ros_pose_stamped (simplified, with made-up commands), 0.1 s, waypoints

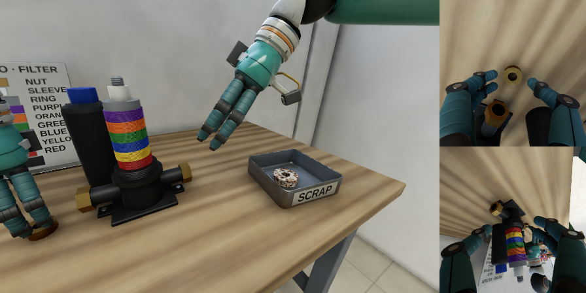R 471 -69 160, 7 57 -82, -96 26 10, 70, tips 0 -44 146, 12 43 147, -12 43 146. L 464 235 42, -1 0 -100, 80 60 -1, 50, tips 0 34 145, 12 -33 146, -12 -33 146. Base. Head -12 24. Camera 198 -20 252, 89 -20 -41, -21 -98 0
right_pose: {position: {x: 0.4706, y: -0.0694, z: 0.1597}, orientation: {x: -0.566, y: 0.767, z: 0.219, w: 0.206}}
right_gripper: {position: 0.0702}
right_thumb: {thumb_x: 0.0000, thumb_y: -0.0445, thumb_z: 0.1458}
right_index: {index_x: 0.0115, index_y: 0.0429, index_z: 0.1471}
right_middle: {middle_x: -0.0115, middle_y: 0.0427, middle_z: 0.1462}
left_pose: {position: {x: 0.4638, y: 0.2352, z: 0.0420}, orientation: {x: -0.448, y: -0.894, z: 0.001, w: 0.006}}
left_gripper: {position: 0.0497}
left_thumb: {thumb_x: 0.0000, thumb_y: 0.0335, thumb_z: 0.1448}
left_index: {index_x: 0.0115, index_y: -0.0331, index_z: 0.1461}
left_middle: {middle_x: -0.0115, middle_y: -0.0335, middle_z: 0.1460}
base: {forward: 0.0000, left: 0.0000, turn_left: 0.000}
head: {pan: -0.217, tilt: 0.420}

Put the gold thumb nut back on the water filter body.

right_pose: {position: {x: 0.4703, y: -0.0689, z: 0.1596}, orientation: {x: -0.564, y: 0.769, z: 0.220, w: 0.205}}
right_gripper: {position: 0.0709}
right_thumb: {thumb_x: 0.0000, thumb_y: -0.0450, thumb_z: 0.1458}
right_index: {index_x: 0.0115, index_y: 0.0432, index_z: 0.1471}
right_middle: {middle_x: -0.0115, middle_y: 0.0430, middle_z: 0.1462}
left_pose: {position: {x: 0.4636, y: 0.2346, z: 0.0299}, orientation: {x: -0.433, y: -0.902, z: 0.001, w: 0.006}}
left_gripper: {position: 0.0407}
left_thumb: {thumb_x: 0.0000, thumb_y: 0.0310, thumb_z: 0.1447}
left_index: {index_x: 0.0115, index_y: -0.0295, index_z: 0.1462}
left_middle: {middle_x: -0.0115, middle_y: -0.0299, middle_z: 0.1461}
base: {forward: 0.0000, left: 0.0001, turn_left: 0.000}
head: {pan: -0.227, tilt: 0.414}
